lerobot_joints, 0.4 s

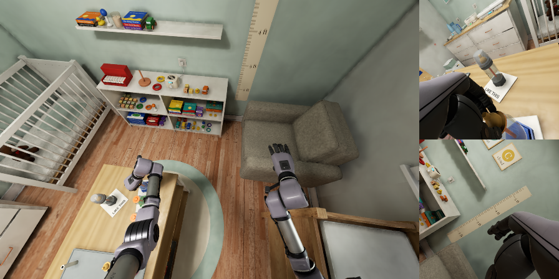R joints -25 12 128 -25 -43 16, 408 -369 1163, 42 -38 -82, 89 2 45, 96, tips 15 -12 123, 26 105 124, 5 106 125, -16 106 122, -40 102 103. L joints 25 0 45 -37 -86 120, 485 382 937, 2 4 -100, 36 -93 -3, 21, tips 15 -27 124, 22 -64 126, 5 -63 126, -12 -43 56, -28 -40 51. Torso joints 784. Base. Camera 224 -12 1800, 48 -9 -87, -19 -98 0
{"right_j1.pos": -25.0, "right_j2.pos": 11.9, "right_j3.pos": 128.0, "right_j4.pos": -25.2, "right_j5.pos": -43.3, "right_j6.pos": 16.5, "right_grip.pos": 100, "right_thumb_x.pos": 15.0, "right_thumb_y.pos": -12.1, "right_thumb_z.pos": 123.1, "right_index_x.pos": 25.9, "right_index_y.pos": 105.4, "right_index_z.pos": 124.4, "right_middle_x.pos": 5.0, "right_middle_y.pos": 106.3, "right_middle_z.pos": 125.3, "right_ring_x.pos": -16.1, "right_ring_y.pos": 106.2, "right_ring_z.pos": 121.7, "right_little_x.pos": -39.7, "right_little_y.pos": 102.0, "right_little_z.pos": 103.2, "left_j1.pos": 24.9, "left_j2.pos": -0.2, "left_j3.pos": 45.2, "left_j4.pos": -36.7, "left_j5.pos": -85.7, "left_j6.pos": 119.6, "left_grip.pos": 22, "left_thumb_x.pos": 15.4, "left_thumb_y.pos": -27.0, "left_thumb_z.pos": 124.4, "left_index_x.pos": 21.9, "left_index_y.pos": -63.8, "left_index_z.pos": 125.9, "left_middle_x.pos": 5.0, "left_middle_y.pos": -63.1, "left_middle_z.pos": 125.5, "left_ring_x.pos": -11.8, "left_ring_y.pos": -43.2, "left_ring_z.pos": 56.0, "left_little_x.pos": -27.7, "left_little_y.pos": -39.8, "left_little_z.pos": 50.8, "t1.pos": 784.2, "forward.pos": 0.0, "left.pos": 0.0, "turn_left.pos": 0.0}

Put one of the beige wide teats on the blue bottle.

{"right_j1.pos": -25.0, "right_j2.pos": 11.9, "right_j3.pos": 128.0, "right_j4.pos": -25.2, "right_j5.pos": -43.3, "right_j6.pos": 16.5, "right_grip.pos": 100, "right_thumb_x.pos": 15.0, "right_thumb_y.pos": -12.0, "right_thumb_z.pos": 123.1, "right_index_x.pos": 25.9, "right_index_y.pos": 105.4, "right_index_z.pos": 124.4, "right_middle_x.pos": 5.0, "right_middle_y.pos": 106.3, "right_middle_z.pos": 125.3, "right_ring_x.pos": -16.1, "right_ring_y.pos": 106.2, "right_ring_z.pos": 121.8, "right_little_x.pos": -39.7, "right_little_y.pos": 102.0, "right_little_z.pos": 103.2, "left_j1.pos": 24.9, "left_j2.pos": -0.3, "left_j3.pos": 45.0, "left_j4.pos": -36.7, "left_j5.pos": -85.6, "left_j6.pos": 119.7, "left_grip.pos": 40, "left_thumb_x.pos": 15.3, "left_thumb_y.pos": -18.2, "left_thumb_z.pos": 124.3, "left_index_x.pos": 23.1, "left_index_y.pos": -75.0, "left_index_z.pos": 125.9, "left_middle_x.pos": 5.0, "left_middle_y.pos": -73.8, "left_middle_z.pos": 125.5, "left_ring_x.pos": -11.8, "left_ring_y.pos": -41.2, "left_ring_z.pos": 60.0, "left_little_x.pos": -27.7, "left_little_y.pos": -38.8, "left_little_z.pos": 54.8, "t1.pos": 784.2, "forward.pos": 0.0, "left.pos": 0.1, "turn_left.pos": 0.0}
